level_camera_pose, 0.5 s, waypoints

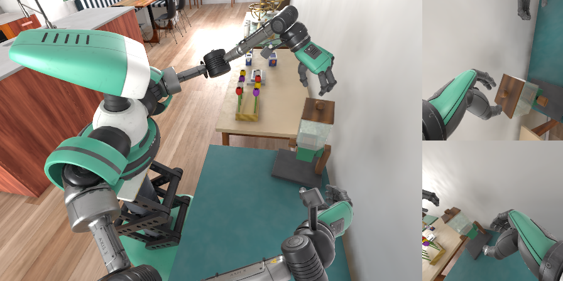R 222 465 289, 0 47 88, 100 1 0, 46, tips 15 16 125, 21 77 125, 4 77 125, -12 78 122, -28 80 109. L 298 363 602, 30 93 20, -59 2 81, 47, tips 15 -16 124, 24 -78 125, 6 -78 125, -10 -41 60, -22 -40 54. Base. Camera 1512, -5 69 72, 100 8 0
R556616322500547588600501500046t500500500i500500500m500500500r500500500l500500500 L575591401530593520441502581047t500500500i500500500m500500500r500500500l500500500 B500500500

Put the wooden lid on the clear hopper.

Rt500500499m500499500 L570585402529593520441501581050t500501500i500498500m500499500r500501506l501500506
